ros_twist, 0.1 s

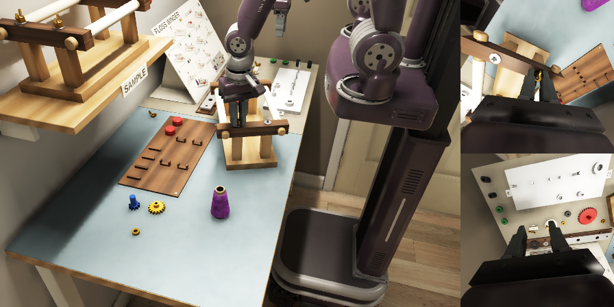R 338 -348 199, -1 0 -100, 1 100 0, 45. L 363 216 152, 0 -1 -100, 82 58 -1, 15. Base. Camera 177 1026 700, 19 -76 -63, -97 -26 1

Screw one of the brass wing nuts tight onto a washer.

right_twist: {linear: {x: 0.000, y: 0.000, z: 0.000}, angular: {x: 0.00, y: 0.00, z: 0.00}}
right_gripper: {position: 0.045}
left_twist: {linear: {x: 0.003, y: -0.003, z: -0.001}, angular: {x: 0.00, y: -0.04, z: -1.84}}
left_gripper: {position: 0.009}
cmd_vel: {linear: {x: 0.000, y: 0.000}, angular: {z: 0.00}}
